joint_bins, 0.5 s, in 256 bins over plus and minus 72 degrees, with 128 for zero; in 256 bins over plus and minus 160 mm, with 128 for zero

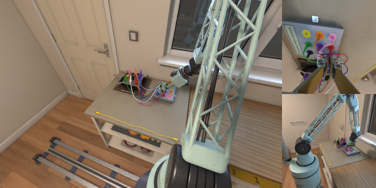R joints 52 41 127 73 37 -158, 558 -359 893, 46 35 -82, -59 80 1, 2. Torso joints 128. Base. Camera 48 166 1560, 60 -38 -71, -54 -84 0

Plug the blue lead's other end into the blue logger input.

128 130 128 130 128 125 0 128 128 128 128
